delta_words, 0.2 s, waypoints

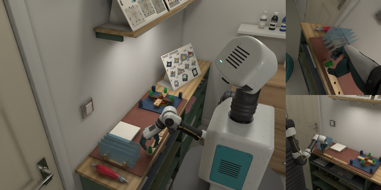R 31 901 888, 0 100 0, -98 0 -19, 37, tips 15 21 125, 24 73 125, 6 73 126, -10 40 66, -21 39 60. Base. Camera 970, -1 54 84, 100 1 0

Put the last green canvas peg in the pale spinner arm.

R right 1 down 12 near 1 tipaway 0 open 1t500500500l500500500 B500500500
